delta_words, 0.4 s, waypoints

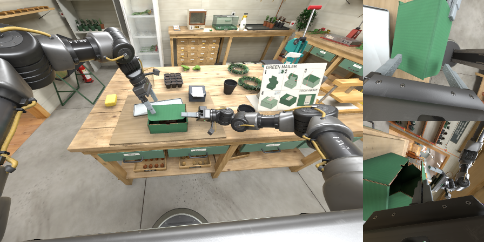R 10 421 429, -100 -5 0, 5 -81 -58, 2. L -137 391 470, 35 93 -9, 7 -12 -99, 106. Base. Camera 585, 0 74 68, 100 0 0

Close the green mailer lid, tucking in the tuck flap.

R near 1 tipnear 1 close 2 L right 83 down 9 away 5 tipaway 0 close 4 B500500500
